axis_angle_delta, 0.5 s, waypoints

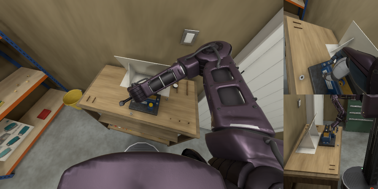R 411 57 171, -2 0 -100, 93 36 -1, 22, tips 13 14 105, 13 62 106, 6 36 62, -9 34 55, -18 33 49. Base. Head 0 57. Camera 121 -1 659, 54 0 -84, 0 -100 0

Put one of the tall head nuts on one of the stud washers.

position: -4.2 1.7 -9.2; rotation: -0.01 -0.06 1.00 15.7; gripper: 1.5; thumb: 0.0 0.5 -0.1; index: 0.0 -0.2 -0.1; middle: 0.0 0.0 0.0; ring: 0.0 0.0 0.1; little: 0.0 0.0 0.1
base: 0.0 0.0 0.0
head: -0.1 0.0
